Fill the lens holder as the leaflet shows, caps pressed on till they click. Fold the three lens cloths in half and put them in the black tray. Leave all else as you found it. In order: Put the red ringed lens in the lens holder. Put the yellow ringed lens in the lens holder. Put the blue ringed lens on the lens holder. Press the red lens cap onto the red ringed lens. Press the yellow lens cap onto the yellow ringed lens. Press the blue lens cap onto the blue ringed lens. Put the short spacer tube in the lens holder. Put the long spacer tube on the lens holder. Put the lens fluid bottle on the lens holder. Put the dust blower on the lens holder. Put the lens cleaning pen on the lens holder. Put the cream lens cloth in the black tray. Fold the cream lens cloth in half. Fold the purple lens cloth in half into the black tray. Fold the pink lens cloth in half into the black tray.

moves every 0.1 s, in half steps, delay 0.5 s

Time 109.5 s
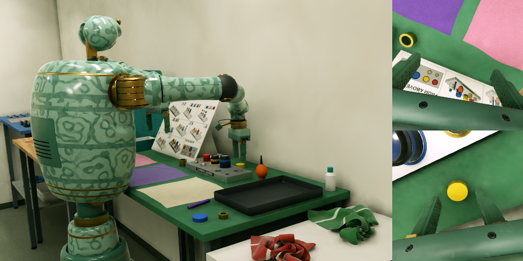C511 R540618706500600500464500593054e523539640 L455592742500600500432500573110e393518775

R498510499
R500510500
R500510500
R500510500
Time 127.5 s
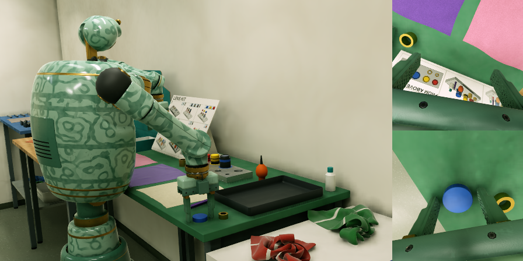C511 R497627563500600500592500538059e447525539 L455592742500600500432500573110e393518775

hold
hold
R500500500500500500492
hold
hold
R500498500500500500495
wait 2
R498500499500500500496
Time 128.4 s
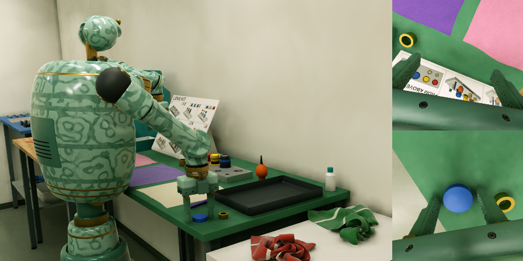C511 R497627563500600500593500538051e447524539 L455592742500600500432500573110e393518775

hold
R498500499500500500490
R500500500500500500490
R500500500500500500490
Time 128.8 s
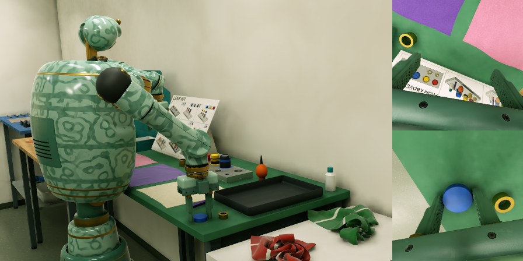C511 R497626563500600500593500538046e447524539 L455592742500600500432500573110e393518775

hold
hold
hold
hold
